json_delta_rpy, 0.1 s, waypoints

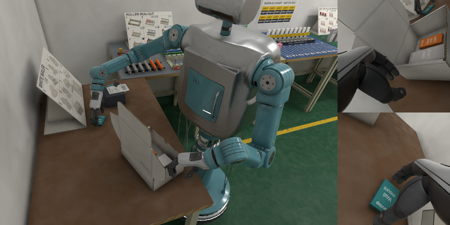R 472 -361 28, 0 0 -100, 71 70 0, 87, tips 15 -5 124, 21 98 126, 4 98 125. L 418 189 113, 14 -15 -98, -66 72 -21, 29, tips 15 -25 124, 21 -69 125, 4 -69 125. Base. Camera 789 501 766, -53 -58 -62, -77 64 7

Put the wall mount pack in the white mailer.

{"right": {"position": {"x": 0.2, "y": 0.2, "z": -10.7}, "rotation": {"roll": 0.3, "pitch": 0.2, "yaw": -0.2}, "thumb": {"thumb_x": 0.1, "thumb_y": 0.1, "thumb_z": 0.0}, "index": {"index_x": 0.0, "index_y": 0.2, "index_z": 0.0}, "middle": {"middle_x": 0.0, "middle_y": 0.2, "middle_z": 0.0}}, "left": {"position": {"x": 0.5, "y": -0.9, "z": 0.3}, "rotation": {"roll": 0.2, "pitch": -0.3, "yaw": -0.5}, "grip": 0.30, "thumb": {"thumb_x": 0.1, "thumb_y": 0.3, "thumb_z": 0.0}, "index": {"index_x": 0.0, "index_y": -0.1, "index_z": 0.0}, "middle": {"middle_x": 0.0, "middle_y": -0.1, "middle_z": 0.0}}, "base": {"forward": -0.1, "left": 0.0, "turn_left": 0.0}}
